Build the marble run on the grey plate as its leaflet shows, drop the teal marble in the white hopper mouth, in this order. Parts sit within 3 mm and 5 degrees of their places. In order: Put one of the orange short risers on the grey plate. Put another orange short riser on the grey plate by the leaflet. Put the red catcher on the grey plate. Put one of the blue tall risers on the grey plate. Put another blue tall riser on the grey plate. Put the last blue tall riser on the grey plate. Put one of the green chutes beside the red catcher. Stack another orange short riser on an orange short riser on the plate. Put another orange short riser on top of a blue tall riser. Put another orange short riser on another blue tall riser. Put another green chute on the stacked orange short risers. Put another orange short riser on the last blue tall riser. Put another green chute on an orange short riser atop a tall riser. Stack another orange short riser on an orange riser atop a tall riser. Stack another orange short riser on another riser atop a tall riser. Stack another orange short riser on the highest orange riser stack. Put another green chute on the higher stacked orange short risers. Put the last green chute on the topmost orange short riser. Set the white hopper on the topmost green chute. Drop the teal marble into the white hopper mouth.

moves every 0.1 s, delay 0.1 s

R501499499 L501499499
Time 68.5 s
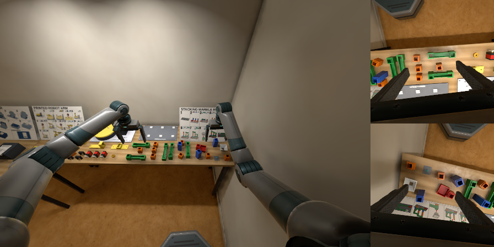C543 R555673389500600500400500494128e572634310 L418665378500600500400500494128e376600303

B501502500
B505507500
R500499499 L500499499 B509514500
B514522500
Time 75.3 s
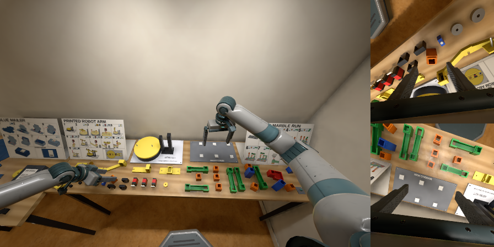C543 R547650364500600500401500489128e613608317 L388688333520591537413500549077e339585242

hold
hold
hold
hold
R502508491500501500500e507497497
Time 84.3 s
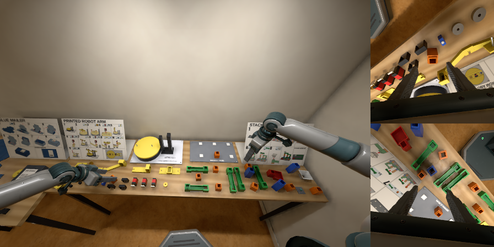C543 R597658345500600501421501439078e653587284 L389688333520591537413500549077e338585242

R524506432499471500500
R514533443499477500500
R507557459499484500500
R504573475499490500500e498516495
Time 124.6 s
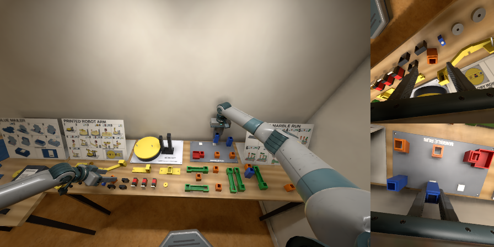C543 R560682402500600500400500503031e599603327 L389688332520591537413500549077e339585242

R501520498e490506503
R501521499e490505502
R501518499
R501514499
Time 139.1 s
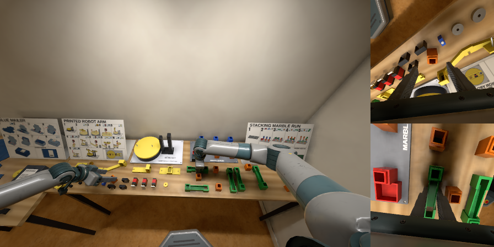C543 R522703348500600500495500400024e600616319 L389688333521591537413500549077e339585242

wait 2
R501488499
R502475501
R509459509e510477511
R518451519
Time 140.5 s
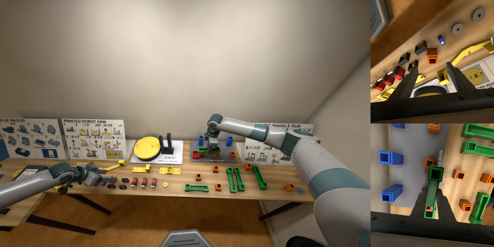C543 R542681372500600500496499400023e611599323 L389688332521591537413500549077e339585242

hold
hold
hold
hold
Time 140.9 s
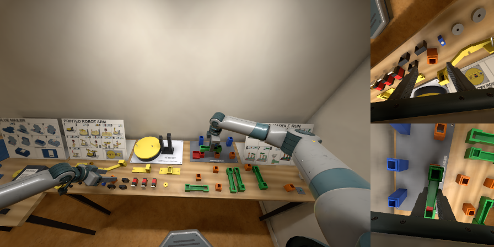C543 R545681375500600500496500400023e611598323 L389688332521591537413500549077e339585242

R502506500500499500500
R503514500
R503520500
R502521499
R502518499
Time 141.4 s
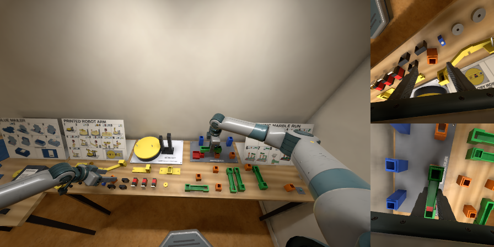C543 R545684375500600500497500400023e611600323 L389688332521591537413500549077e339585242

R501514499
R501511499
R501509499
R501506499
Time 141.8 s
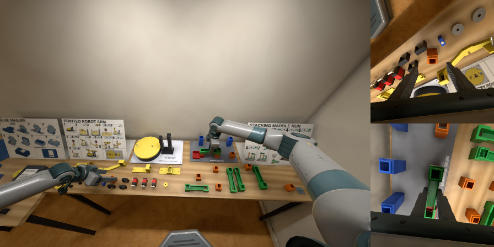C543 R546690375500600500497500400023e610602322 L389688332521591537413500549077e339585242

hold
hold
hold
R501500499500500500514
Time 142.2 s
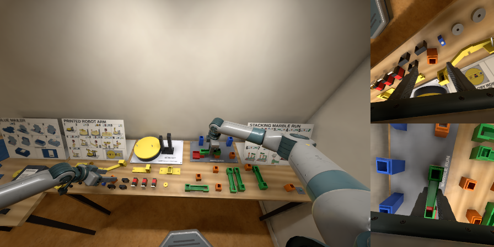C543 R546691375500600500497500400023e609603322 L389688332521591537413500549077e339585242

hold
hold
hold
hold
hold
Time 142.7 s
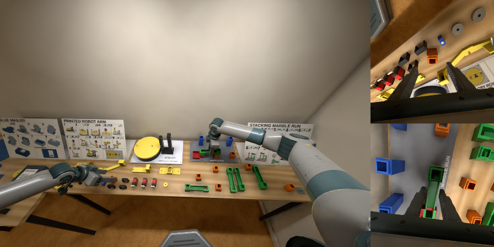C543 R546691375500600500497500400037e609603322 L389688332521591537413500549077e339585242

R501493499
R501483499
R501467499
R501451499e509476507
R503443492500501500500e515472505
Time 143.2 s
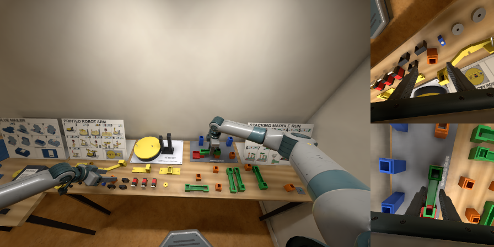C543 R546687375500600500497500400037e610601322 L389688332521591537413500549077e339585242

R506443480500502500500
R510463464500503500540
R513493451499504500500
R515521444499504500500
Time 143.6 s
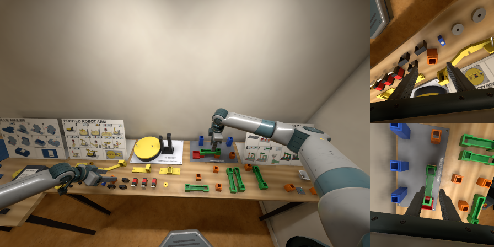C543 R547671371500600501496501400046e617593322 L389688332521591537413500549077e339585242

R515539443499504500500
R513544450499504500500
R510541461
R506532474
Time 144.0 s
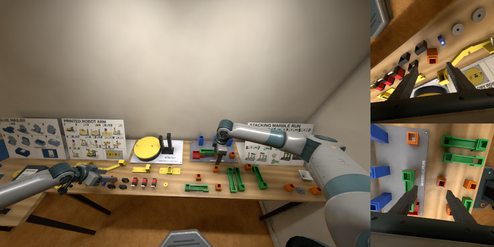C543 R551679355500600500491500400077e624598314 L389688333521591537413500549077e339585242

R504519486500501500500
R502509493
hold
hold
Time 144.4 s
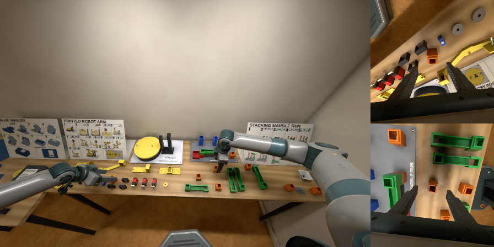C543 R552687348500600500490500401077e626602310 L389688333521591537413500549077e339585242

hold
R501512499500501501470
R501525499
R501534499
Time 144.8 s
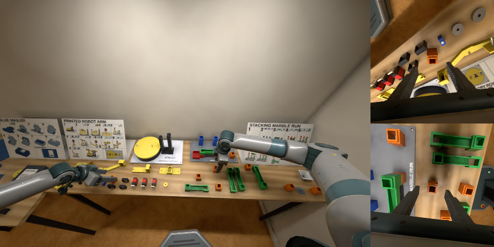C543 R552689348500600500489500401054e626603310 L389688333521591537413500549077e339585242

R501535499
R501529500
R501523499
R500515500e495505501
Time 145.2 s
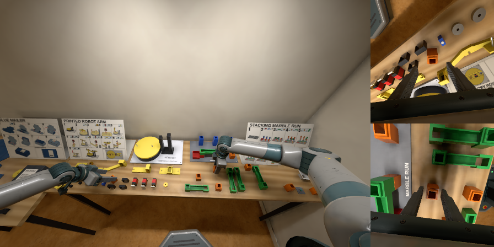C543 R552699348500600500489500401047e624607308 L389688333521591537413500549077e339585242

R500510499
hold
hold
hold
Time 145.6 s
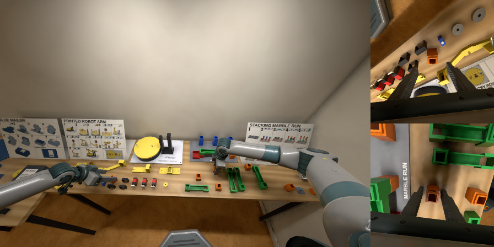C543 R552703348500600500489500401047e623609308 L389688333521591537413500549077e339585242

R501499499500500500460
R501499499500500500460
R501499499500500500461
hold
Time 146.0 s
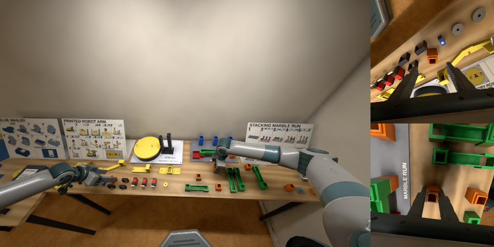C543 R552703348500600500489500401031e623609308 L389688333521591537413500549077e339585242

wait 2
R501486499
R503472501
R515456510
R530450521500498500500
R548453534500497500500
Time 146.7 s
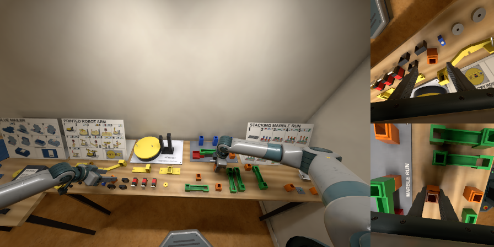C543 R553697349500600500489500401031e625606309 L389688333521591537413500549077e339585242

R559460543500496500500
R567469548500496500500
R568475549500495500500
R559485542
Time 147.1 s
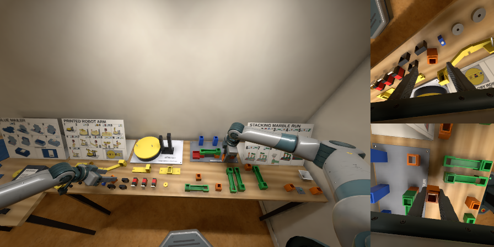C543 R569684361500600500492500400031e633596308 L389688333521591537413500549077e339585242

R547494534501497500500
R530500521501498499500
hold
R507500503
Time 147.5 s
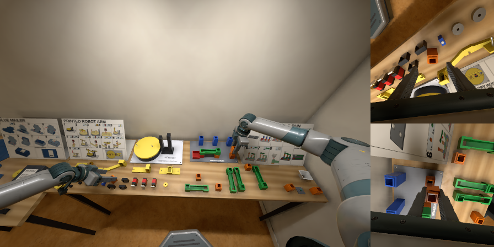C543 R584681372499600500496500400031e635591307 L389688333521591537413500549077e339585242

hold
hold
hold
R501507500e497501503
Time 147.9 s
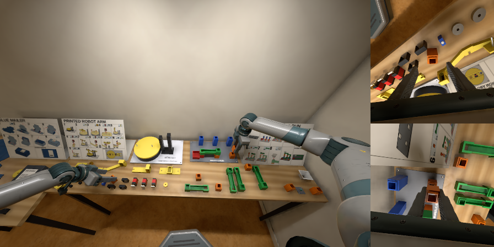C543 R586681373500600500497500400031e635591307 L389688332521591537413500549077e339585242

R501514501e494504504
R501520501
R500521500500500501500
R500519499
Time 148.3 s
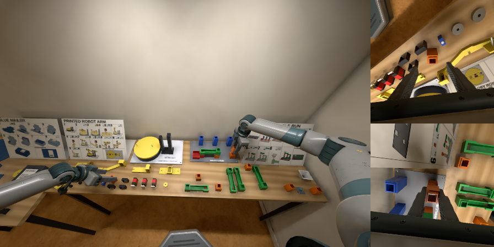C543 R586685374500600500497500400031e634592308 L389688333521591537413500549077e339585242

R500515499
R500511499
R501508499
R501506499
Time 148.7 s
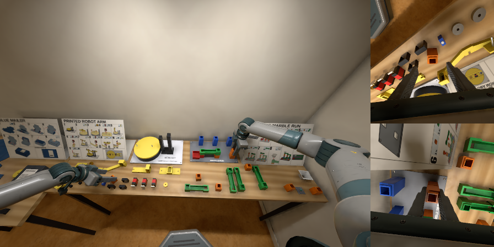C543 R586690374499600500497500400031e633595308 L389688332521591537413500549077e339585242

hold
R500501499
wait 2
L500500500500504500466
L500501500500511500500
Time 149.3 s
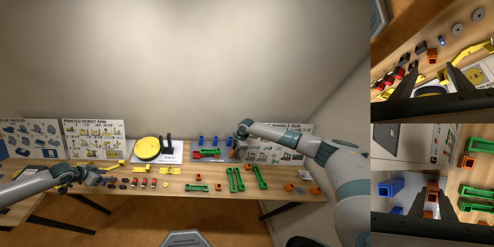C543 R586691374500600500497500400031e633595308 L389688333521591537413500549077e339585243

L499503501500514500500
L500504501500512500500
L500505501
L501506500
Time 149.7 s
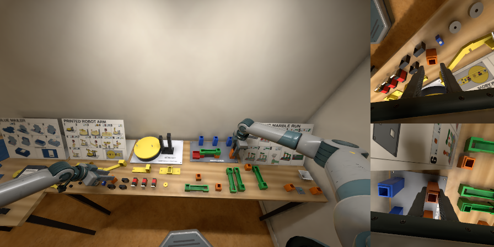C543 R586691374500600500497500400031e633595308 L388689333525591534419500558043e339585244

L500507499
L501508498
L501507498
L501507499
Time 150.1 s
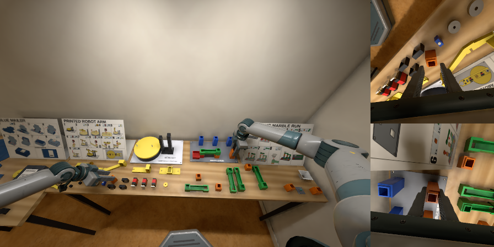C543 R586691374500600500497500400031e633595308 L388691333525591533420500561043e339587244

L500507499
L500507499
L500507499
L501507500
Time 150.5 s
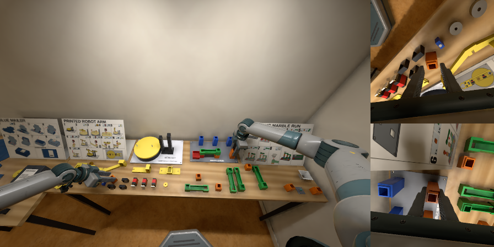C543 R586691374500600500497500400031e633595308 L388694333526591533420500561043e340588245

L501507500
L501507500
L500507499
L500507499
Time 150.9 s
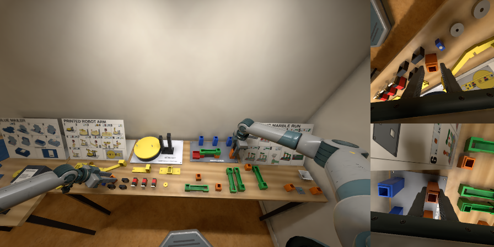C543 R586691374500600500497500400031e633595308 L388696333526591533420500561043e340590245

L500507499
L501507499
L501507499
L501507499
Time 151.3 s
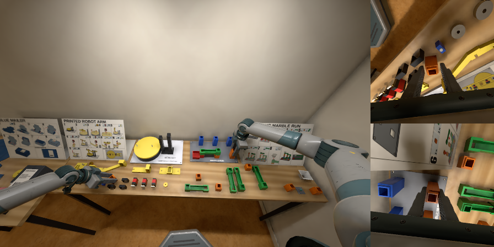C543 R586691374500600500497500400031e633595308 L388699333526591533420500561043e341591245

L500507499
L500507499
L500506499
L501505500
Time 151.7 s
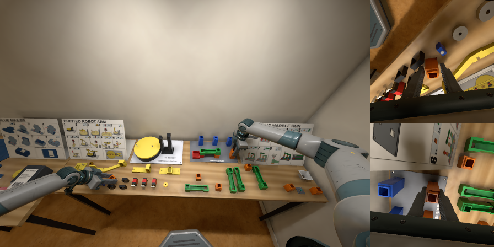C543 R586691374500600500497500400031e633595308 L388701333525591533420500560043e342593246

hold
hold
hold
hold
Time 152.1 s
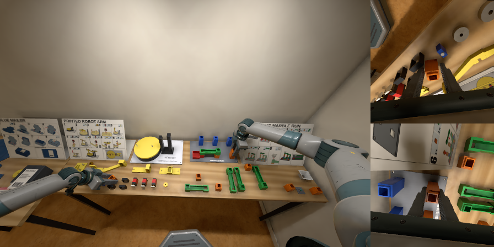C543 R586691374500600500497500400031e633595308 L388703333525591533420500561043e342594246

hold
hold
L500499499
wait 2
L500499499500500500460
L500499499500500500460
L500499499500500500465
hold
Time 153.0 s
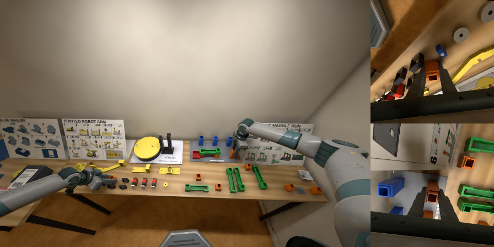C543 R586691374500600500497500400031e633595308 L388703333526591533420500561031e342594246

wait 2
R500500499500500500514 L501485500
L502470500
L509450503500499500500
R501497499 L520438506500498500500
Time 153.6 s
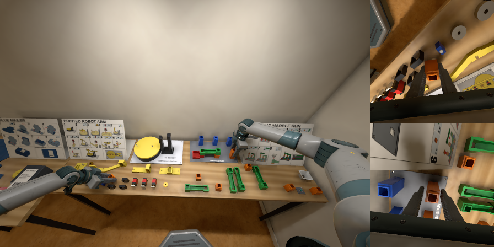C543 R586691374500600500497500400045e633595308 L388698333525591534420500560031e341592245

R501486499 L541443512500496500500
R501473499 L560455519500493499500
R501454499500501500500 L575471525500492499500
R505440497500502500500 L581481529500491500500e528547546
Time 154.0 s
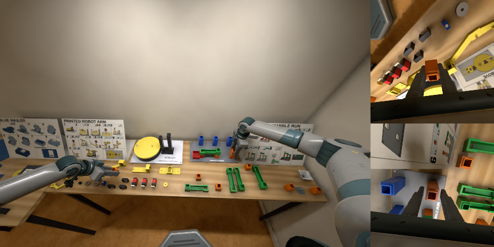C543 R586687374500600500497500400045e633594308 L400682337524591534418500557031e340588247

R516435488500509500500 L584487530501490500500e536552553
R531441476500517500500 L585489530501490500500
R546463463500526500500 L586489529501490500500
R557485456500532500500e540479453 L586489529501490500500
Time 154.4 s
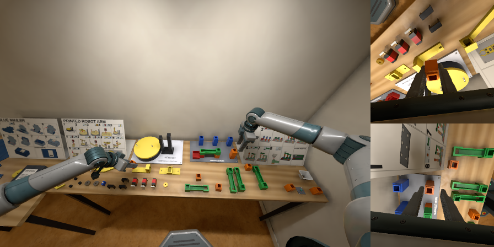C543 R592668370500600501486501401045e640586304 L426678346521591537412501548031e350603260

R564505450499535501500 L586490529501490500500
R566514450499537501533 L586491529500490500500
R566518449499537501500 L586491529500490500500
R566519449499537500500 L585490529500490500500
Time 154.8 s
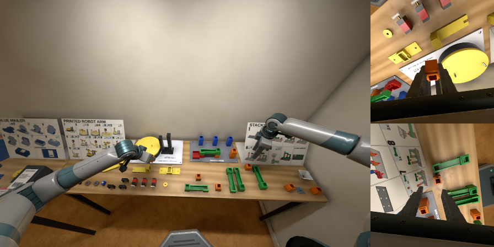C543 R610669356500600500451500413066e653580288 L452676356517591539408501538031e368618279

R566519449500537500500 L585490530500490500500
R566519448500537500500 L583490532501490500500e587515552
R565519448500537500500 L582491534501491500500
R565519449500537500500 L580490538501491500500
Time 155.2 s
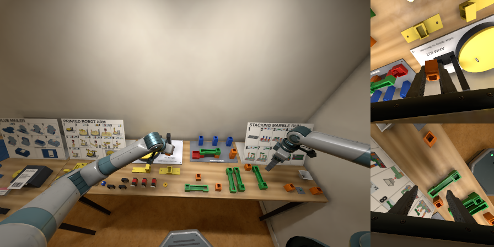C543 R630675341499600500421500438078e661574271 L478673366512591540404501528031e393627296

R564520450500537499500 L578490542501491500500
R561521452500535499500 L576490546501490500500
R551523460500529499500 L573490551501490500500e591480536
R539522469500522500500 L570490554501490500500e591472533
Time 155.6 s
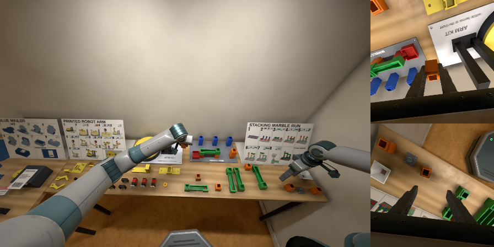C543 R650682326500600500404500473078e665567258 L502671379508591541402500518031e420626309

R524516481500513500500 L567491557501490500500
R512509490 L564494556501491499500
L554500548501492499500
L541505537501494499500
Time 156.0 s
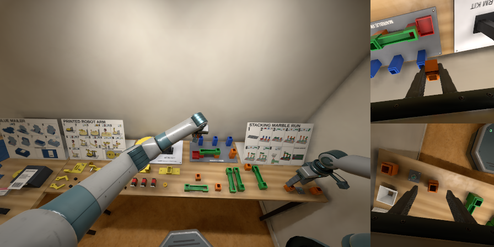C543 R658688320500600500401500488078e665565254 L523669396503591541400500508031e448617318

L524506522
L511504511
hold
L499500501
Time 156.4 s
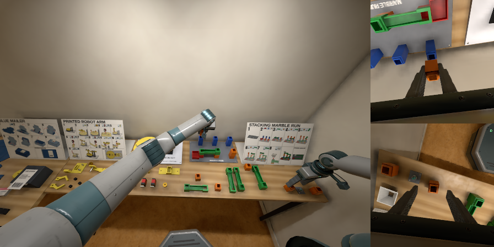C543 R657688320500600500401500488078e665565254 L531671404501591542400500504031e464610320

hold
hold
hold
hold
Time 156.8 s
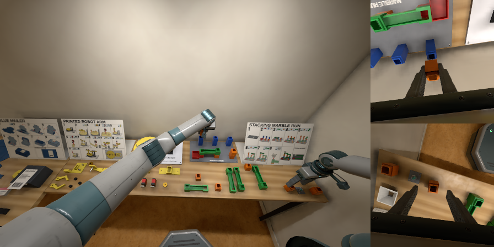C543 R658688320500600500401500488078e665565254 L531671404502591542400500504031e465610320

R497498499
L497498499
R497498499
hold
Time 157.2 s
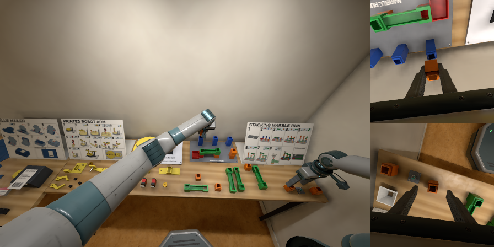C543 R657688320500600500401500488078e665565254 L531671404502591542400500504031e465610320

hold
hold
R499511498500500500470 L499506498
R498524498 L499513498
R498533498500499500500 L499520498
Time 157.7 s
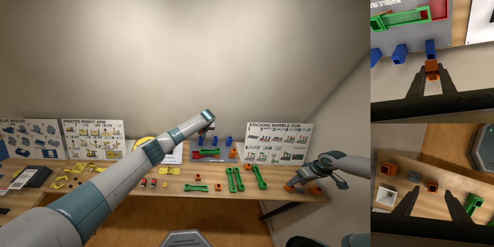C543 R657689320500600500401500488054e665565254 L531671404502591542400500504031e464610320

R499534499 L499521498
R499529499 L499518499
R499522499 L499514499501499500500
R499515499 L498510499
